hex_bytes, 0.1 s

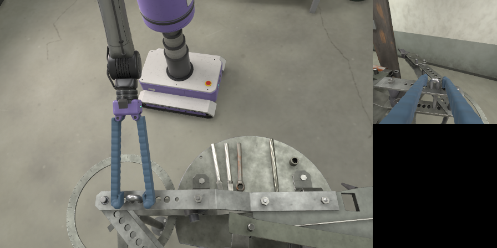R -247 859 145, 0 48 -87, -100 -1 0, 68. Camera 1894, -9 90 42, 100 10 0

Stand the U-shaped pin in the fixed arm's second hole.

88880574B8008008009CA
